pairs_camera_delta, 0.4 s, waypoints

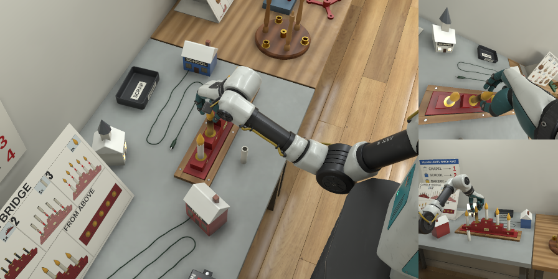R 2 -73 1381, 0 60 80, -67 -60 44, 29, tips 15 25 124, 24 68 125, 7 69 125, -10 41 66, -21 39 60. Base. Camera 1236, 0 -59 -81

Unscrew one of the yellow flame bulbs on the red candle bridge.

position x=+1 y=+0 z=+1 rotation rx=+0.4 ry=+33.9 rz=+45.1 grip=-5 thumb thumb_x=+0 thumb_y=+4 thumb_z=+0 index index_x=+0 index_y=-4 index_z=+0 middle middle_x=+0 middle_y=-4 middle_z=+0 ring ring_x=+0 ring_y=+0 ring_z=+0 little little_x=+0 little_y=+0 little_z=+0 | base forward=+0 left=+0 turn_left=+0.0
